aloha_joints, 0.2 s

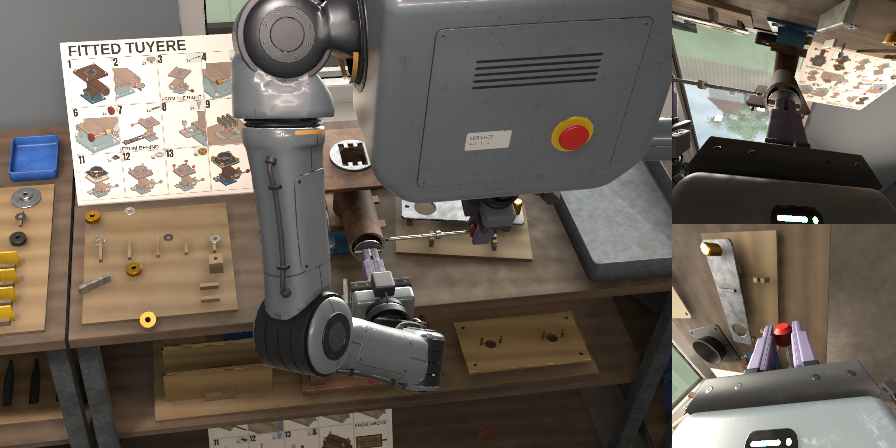R joints 13 41 -70 118 -34 -74 18, 262 -121 920, 29 0 -96, -96 0 -29, 24. L joints -35 3 -44 76 53 41 17, 219 76 916, 100 -1 -7, 1 100 0, 3. Torso joints 633. Base. Camera -872 362 2075, 71 -15 -69, -17 -99 4
[-0.615, 0.054, -0.763, 1.319, 0.922, 0.713, 0.291, 0.03, 0.219, 0.724, -1.222, 2.057, -0.595, -1.297, 0.315, 0.26, 0.633, 0.000, 0.000, 0.000]

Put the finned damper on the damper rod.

[-0.605, 0.053, -0.762, 1.320, 0.917, 0.704, 0.285, 0.00, 0.209, 0.703, -1.208, 2.049, -0.609, -1.314, 0.314, 0.01, 0.633, 0.000, 0.000, 0.000]
